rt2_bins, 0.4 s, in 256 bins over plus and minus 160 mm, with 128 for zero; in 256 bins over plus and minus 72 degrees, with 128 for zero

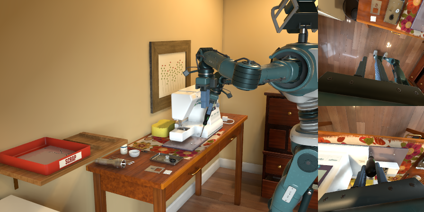R 518 -145 950, 30 -3 -95, -28 95 -11, 25. L 358 328 1095, 1 0 -100, 1 -100 0, 24. Base. Camera -138 1598 1382, 48 -85 -21, -87 -49 -2

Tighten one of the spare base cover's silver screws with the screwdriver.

0 129 127 129 106 139 206 254 128 128 128 128 128 128 198 128 128 128
